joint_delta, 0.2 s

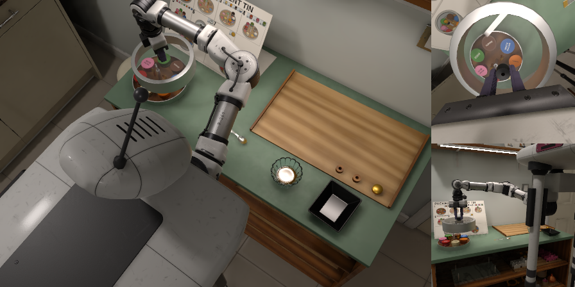R joints -5 103 -87 86 -77 95 -59, 609 421 188, 0 -2 -100, -49 -87 1, 27. Torso joints 639. Base. Camera 45 -337 1312, 31 32 -89, 58 -81 -9

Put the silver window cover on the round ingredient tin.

R453475478461475477459488 B500500500
